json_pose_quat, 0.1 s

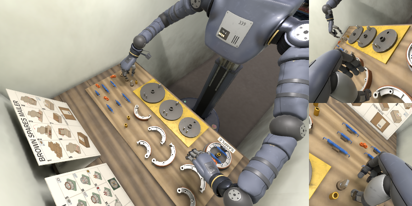R 463 -357 88, 0 0 -100, 100 0 0, 16, tips 15 26 124, 15 68 126, 6 44 74, -10 40 66, -21 39 59. L 565 272 144, 2 -24 -97, 44 87 -21, 40, tips 15 -19 124, 21 -74 126, 4 -74 125, -12 -75 122, -27 -77 109. Base. Camera 806 240 800, -39 -40 -83, -75 66 3
{"right": {"position": [0.463, -0.357, 0.088], "rotation": [0.001, 0.706, 0.708, 0.001], "gripper": 0.016, "thumb": [0.015, 0.026, 0.124], "index": [0.015, 0.068, 0.126], "middle": [0.006, 0.044, 0.074], "ring": [-0.010, 0.040, 0.066], "little": [-0.021, 0.039, 0.059]}, "left": {"position": [0.565, 0.272, 0.144], "rotation": [0.035, 0.224, 0.967, -0.116], "gripper": 0.040, "thumb": [0.015, -0.019, 0.124], "index": [0.021, -0.074, 0.126], "middle": [0.004, -0.074, 0.125], "ring": [-0.012, -0.075, 0.122], "little": [-0.027, -0.077, 0.109]}, "base": [0.000, 0.000, 0.000]}

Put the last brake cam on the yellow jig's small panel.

{"right": {"position": [0.464, -0.348, 0.074], "rotation": [0.002, 0.706, 0.708, 0.001], "thumb": [0.015, 0.025, 0.124]}, "left": {"position": [0.565, 0.273, 0.144], "thumb": [0.015, -0.019, 0.125], "ring": [-0.012, -0.074, 0.122], "little": [-0.027, -0.077, 0.110]}}
